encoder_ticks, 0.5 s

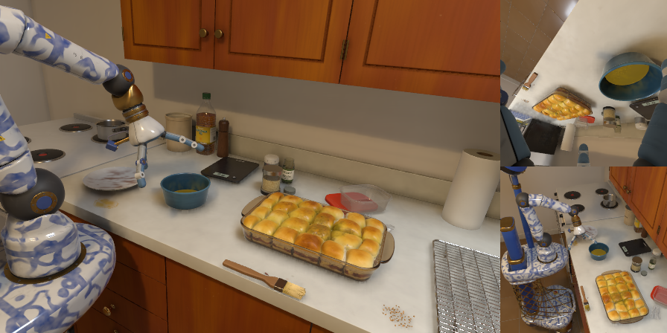R joints 10 -21 4 136 -25 54 -9, 329 -118 157, 18 -39 -90, 95 29 7, 142, tips 0 -109 127, 96 55 129, -96 55 129. Torso joints 510. Camera -255 -658 486, 83 41 -37, 46 -88 7
2164,1813,2090,3593,1761,2658,1941,142,0,-109,127,96,55,129,-96,55,129,510

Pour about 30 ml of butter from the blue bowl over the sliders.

2183,1832,2062,3575,1971,2530,2383,142,0,-109,126,96,55,129,-96,55,129,511
